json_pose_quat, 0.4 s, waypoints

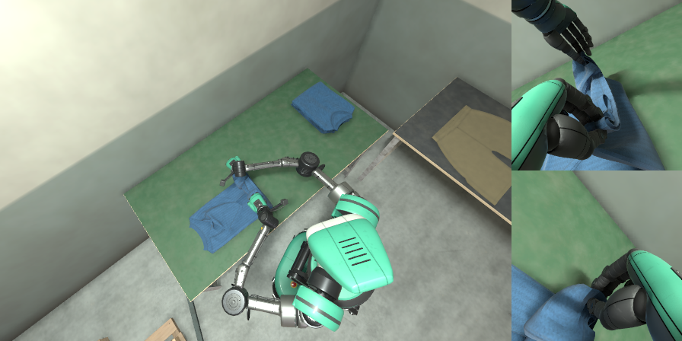R 653 -173 185, -15 -13 -98, 93 -35 -10, 0, tips 14 44 123, 20 57 125, 5 56 125, -12 51 122, -28 53 109. L 463 -98 183, 7 -29 -95, -92 34 -17, 0, tips 15 -43 123, 21 -57 126, 3 -55 125, -13 -51 121, -27 -53 109. Base. Camera 257 219 1366, 24 -34 -91, -87 -50 -4
{"right": {"position": [0.653, -0.173, 0.185], "rotation": [0.011, 0.815, 0.571, -0.101], "gripper": 0.000, "thumb": [0.014, 0.044, 0.123], "index": [0.020, 0.057, 0.125], "middle": [0.005, 0.056, 0.125], "ring": [-0.012, 0.051, 0.122], "little": [-0.028, 0.053, 0.109]}, "left": {"position": [0.463, -0.098, 0.183], "rotation": [0.054, 0.555, -0.818, 0.143], "gripper": 0.000, "thumb": [0.015, -0.043, 0.123], "index": [0.021, -0.057, 0.126], "middle": [0.003, -0.055, 0.125], "ring": [-0.013, -0.051, 0.121], "little": [-0.027, -0.053, 0.109]}, "base": [0.000, 0.000, 0.000]}

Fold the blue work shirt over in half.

{"right": {"thumb": [0.018, 0.063, 0.113], "index": [0.020, 0.042, 0.119], "middle": [0.004, 0.050, 0.122], "little": [-0.027, 0.053, 0.109]}, "left": {"gripper": 0.001, "thumb": [0.018, -0.063, 0.114], "index": [0.020, -0.042, 0.120], "middle": [0.004, -0.049, 0.122]}, "base": [0.041, 0.111, 0.000]}
